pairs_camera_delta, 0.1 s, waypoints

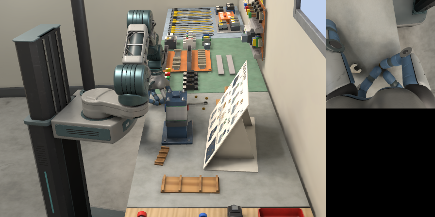R -15 -13 2099, 10 93 36, -42 -29 86, 128, tips 0 -126 136, 12 0 135, 0 21 124, -11 0 134. Base. Camera 1713, -5 -90 -44

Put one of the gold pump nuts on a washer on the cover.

position x=+0 y=-1 z=-2 rotation rx=-0.2 ry=-0.7 rz=-0.6 grip=-1 index index_x=-7 index_y=+0 index_z=-1 middle middle_x=+0 middle_y=+0 middle_z=+0 ring ring_x=+7 ring_y=+0 ring_z=-1 | base forward=+0 left=+0 turn_left=+0.0
